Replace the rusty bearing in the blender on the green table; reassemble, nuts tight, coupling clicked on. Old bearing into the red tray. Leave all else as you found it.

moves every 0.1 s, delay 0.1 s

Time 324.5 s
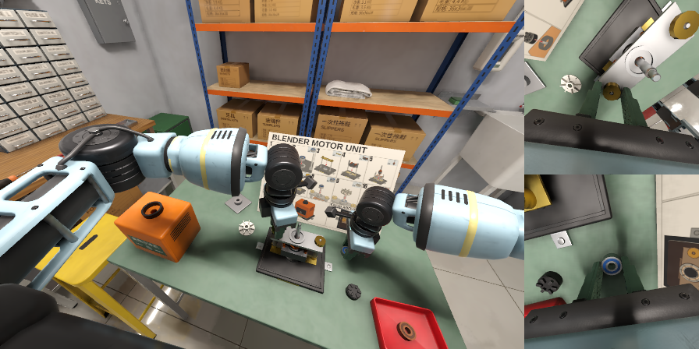C540 R567634315500600500530500595031e618551264 L512606316500600500532500405032e435544313 E512540

L500500500500447500500
L500501500500446500500e500499500
L500500500500445500500
L500500500500445500500
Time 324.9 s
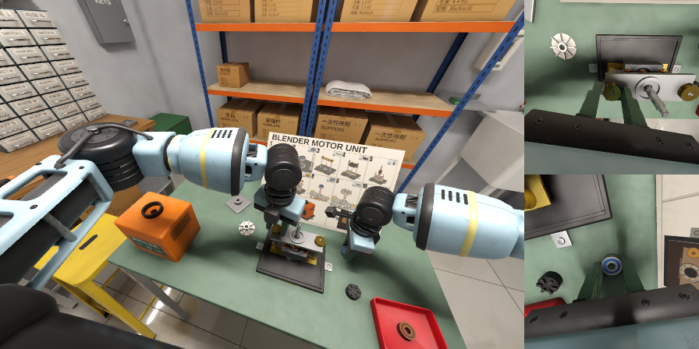C540 R567634315500600500530500595031e618551264 L512606316501600500591500459032e435543313 E512540

L500501500500446500500e501498500
L500500500500446501500
L500499500500446501500
L500500500501446500500e500498500
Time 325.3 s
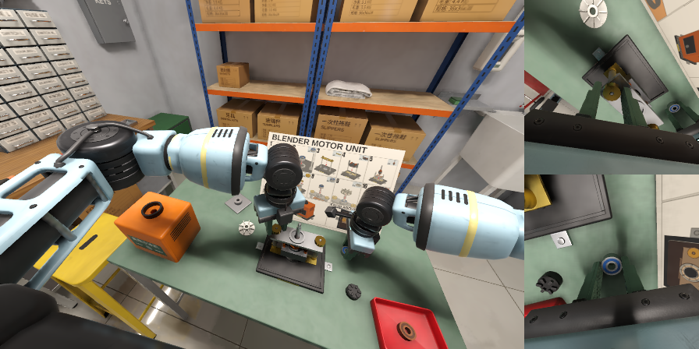C540 R567634315500600500530500595031e618551264 L512606316500600499592500539032e435542313 E512540

L500501500501446500500
L500500500500450500500
L500499501500469500500
hold
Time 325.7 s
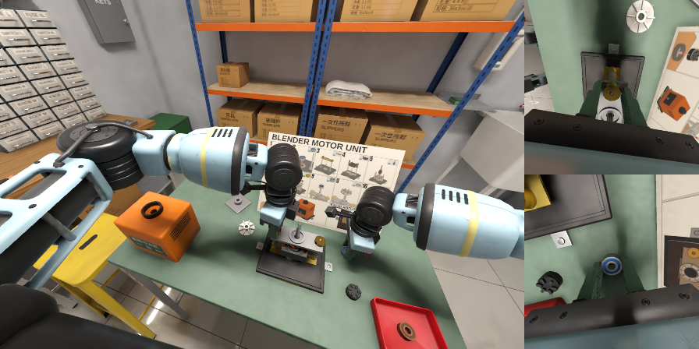C540 R567634315500600500530500595031e618551264 L512606316500600499540500591032e435542313 E512540

hold
hold
L500501500500523500482e500498500
L500501500500546500500
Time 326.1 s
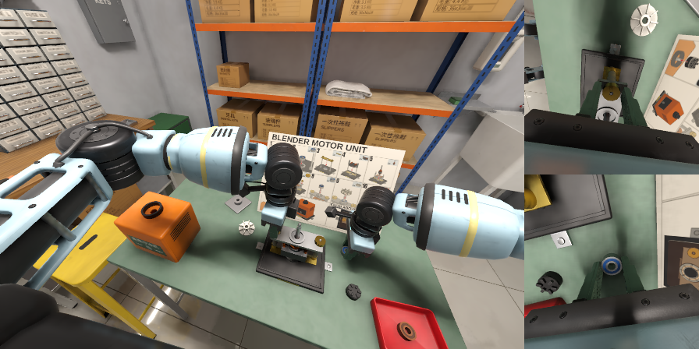C540 R567634315500600500530500595031e618551264 L512606316500600500541500591032e435542313 E512540

L501500500500554500500
L501500499499554500500e500501500
L500500499499553500500
L500500499499554500500e499500500
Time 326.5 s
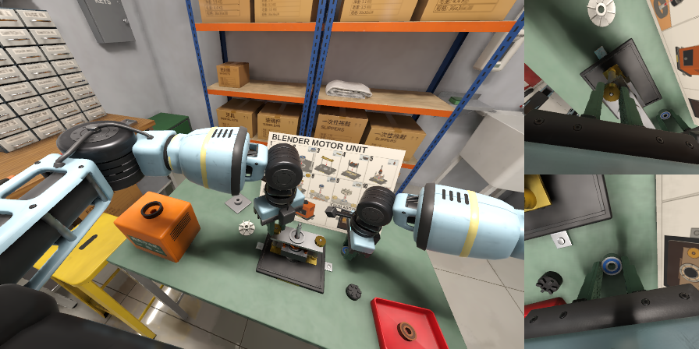C540 R567634315500600500530500595031e618551264 L512606316500600500594500534024e435542313 E512540

L500500499499554500500
L500500499499555500500e500501500
L500500499499554500500
L499500499499554500500e500500500
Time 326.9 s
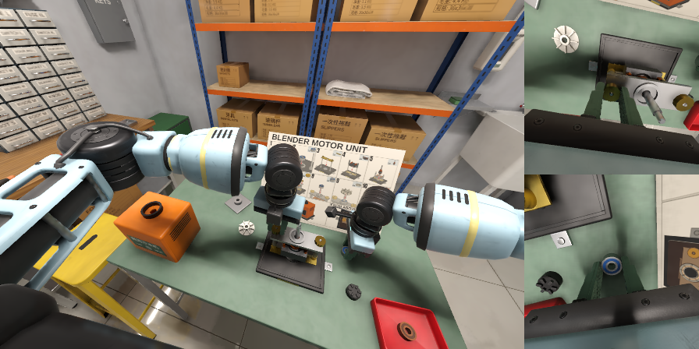C540 R567634315500600500530500595031e618551264 L512606316501600501589500454024e435543313 E512540

L499500499499554500500
L499500499499555501500
L499500499499554501500e500500500
L499500500499554501500
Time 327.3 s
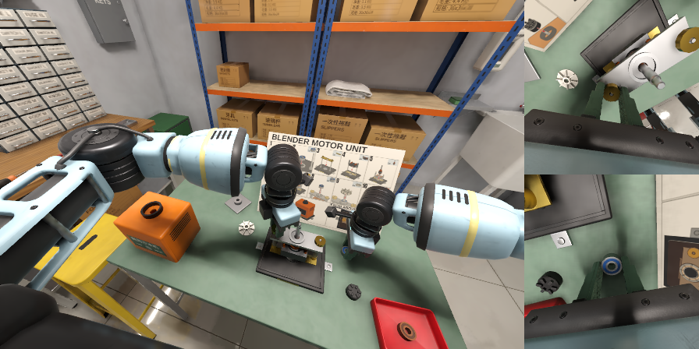C540 R567634315500600500530500595031e618551264 L512606316501600501526500404024e434543313 E512540

L498500500499554501500
L498500500499555501500e500500500
L498500500499554501500
L499500501499553501500
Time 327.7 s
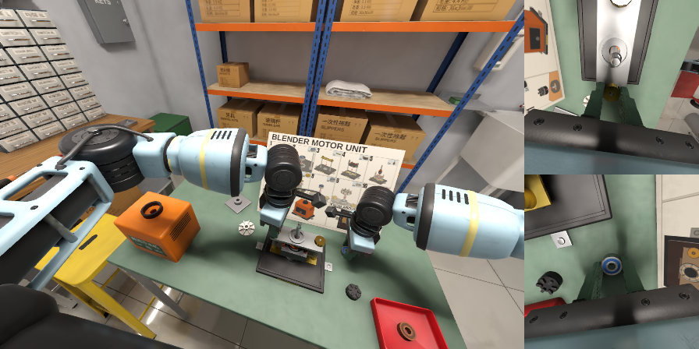C540 R567634315500600500530500595031e618551264 L512606316501600500447501415024e434543313 E512540

L499500501499554501500e500499500
L499500501499554500500
L499500501499554500500
L499500501500554500500e501499500
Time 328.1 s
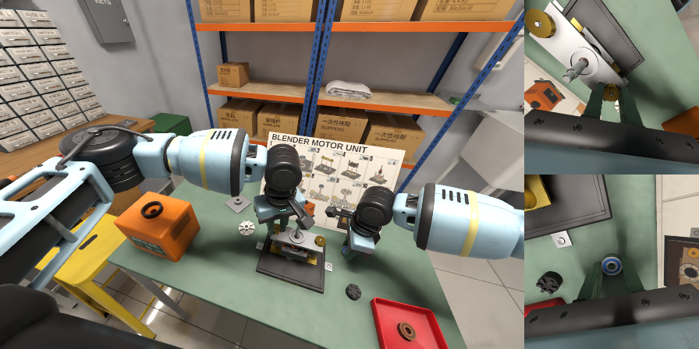C540 R567634315500600500530500595031e618551264 L512606315501600500402501480024e434544313 E512540

L499500501500554500500
L500500501500555500500
L500500501500555500500e501499500
L500500501499554500500
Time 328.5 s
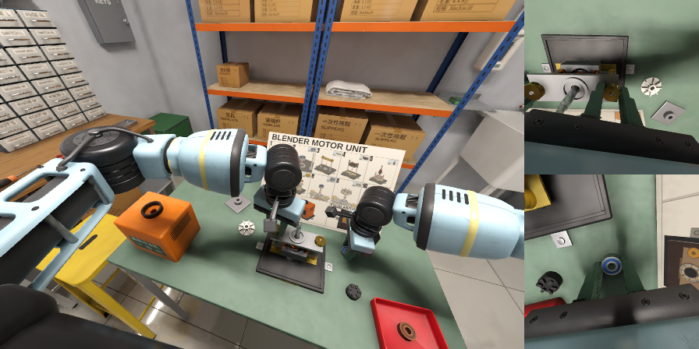C540 R567634315500600500530500595031e618551264 L512606316501600500419500559024e434544313 E512540

L500500501499554500500
L501500501500550500500e501500500
L501500501500531500500
L501500501500508500510
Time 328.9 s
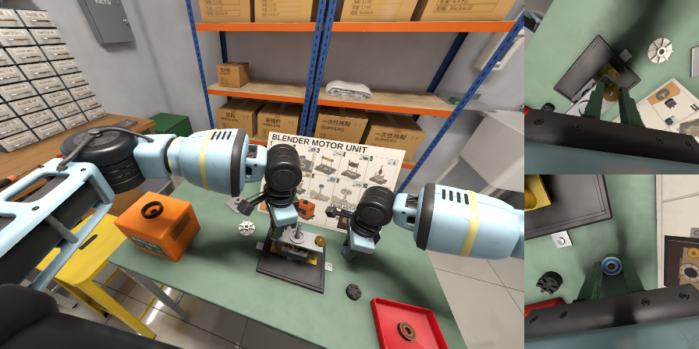C540 R567634315500600500530500595031e618551264 L512606316500600500481500598024e434544313 E512540

L501500500500479500508
L501500500500456500500
L500500500500447500500e500498500
L500500500500446500500
